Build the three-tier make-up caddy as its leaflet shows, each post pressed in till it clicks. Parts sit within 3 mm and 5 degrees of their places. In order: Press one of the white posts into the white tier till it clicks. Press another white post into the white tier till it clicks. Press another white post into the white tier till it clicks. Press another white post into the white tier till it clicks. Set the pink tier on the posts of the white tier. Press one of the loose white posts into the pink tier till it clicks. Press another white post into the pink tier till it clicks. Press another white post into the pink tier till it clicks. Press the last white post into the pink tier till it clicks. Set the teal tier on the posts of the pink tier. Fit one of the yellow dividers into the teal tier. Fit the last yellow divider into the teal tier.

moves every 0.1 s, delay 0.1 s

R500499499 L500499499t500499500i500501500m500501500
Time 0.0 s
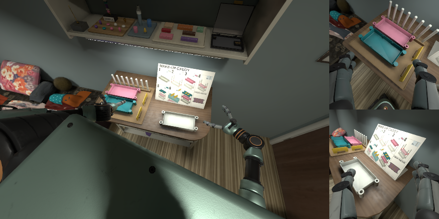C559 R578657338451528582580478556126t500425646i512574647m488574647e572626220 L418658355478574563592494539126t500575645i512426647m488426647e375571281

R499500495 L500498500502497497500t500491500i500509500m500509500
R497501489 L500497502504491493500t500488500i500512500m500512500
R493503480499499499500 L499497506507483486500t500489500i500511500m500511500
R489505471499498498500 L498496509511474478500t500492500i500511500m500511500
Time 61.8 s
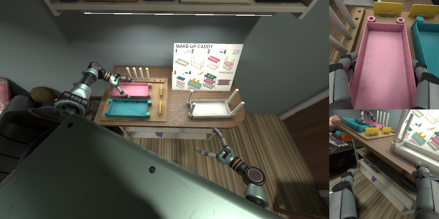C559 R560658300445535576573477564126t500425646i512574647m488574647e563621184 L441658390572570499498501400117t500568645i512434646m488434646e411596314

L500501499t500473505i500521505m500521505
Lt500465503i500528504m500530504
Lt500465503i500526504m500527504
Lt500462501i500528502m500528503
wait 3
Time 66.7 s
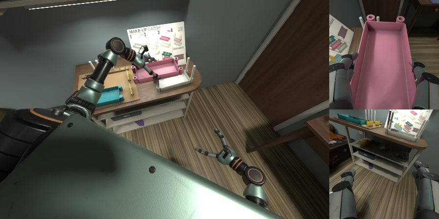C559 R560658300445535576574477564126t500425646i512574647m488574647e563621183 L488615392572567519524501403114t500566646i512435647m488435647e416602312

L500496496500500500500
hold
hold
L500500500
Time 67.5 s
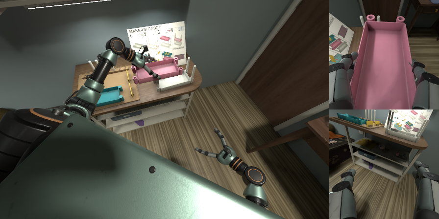C559 R560658300445535576573477564126t500425646i512574647m488574647e563621183 L488615391572567519524501403114t500566646i512435647m488435647e415602311

L516495503500497501500
L529493507500494502500
L536492509499493503500
L532492508499494502500
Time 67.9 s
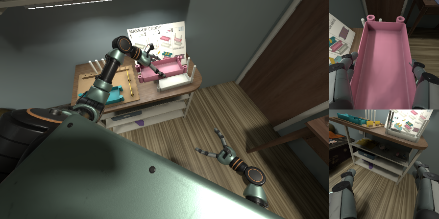C559 R560658300445535576573477564126t500425646i512574647m488574647e563621183 L496614394569568522530501405114t500566646i512435647m488435647e424604313

L523493505500496501500
L510496501500497501500
Li500527502m500529503
L499499498500500500500
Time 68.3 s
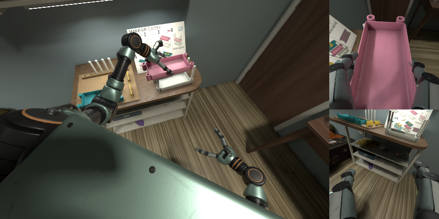C559 R560658300445535576574477564126t500425646i512574647m488574647e562621183 L504612396566570526535501406114t500566646i512435647m488435647e436606316

hold
L500499500
L503500505
L507500511
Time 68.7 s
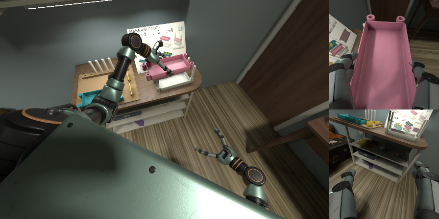C559 R560658300445535576573477564126t500425646i512574647m488574647e563621183 L504612397567570525535501406114t500566646i512435647m488435647e436606316

L512501518
L515502524
L517503527
L516503526
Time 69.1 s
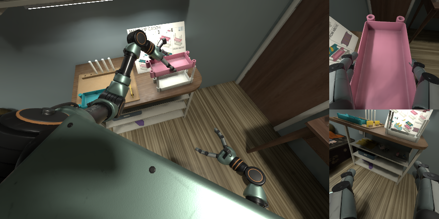C559 R560658300445535576573477564126t500425646i512574647m488574647e563621183 L509614405567570525535500406114t500566646i512435647m488435647e444604321

L514505522
L510508517
L506510510501500500500
L502510504
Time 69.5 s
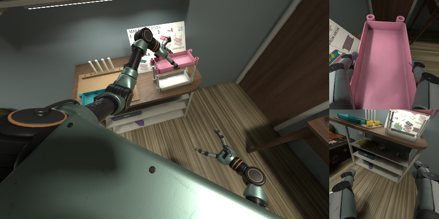C559 R560658300445535576574477564126t500425646i512574647m488574647e562621183 L515617415567570525535500406114t500566646i512435647m488435647e453598326

L500506500500500500500
hold
hold
hold
hold
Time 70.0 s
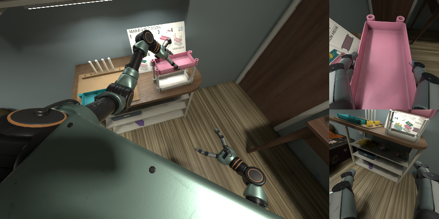C559 R560658300445535576573477564126t500425646i512574647m488574647e562621183 L515620415567570525534501406114t500566646i512435647m488435647e454597326

L499498499
L498498499
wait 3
L501501498
L501503498500500501500
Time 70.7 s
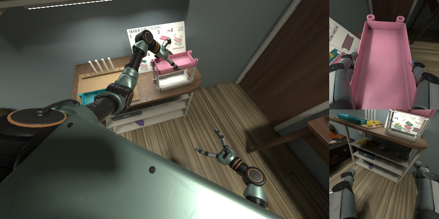C559 R560658300445535576573477564126t500425646i512574647m488574647e562621183 L515620415567570525534501406114t500566646i512435647m488435647e454597326

L501505498
L500504499
L500504499
L500502499
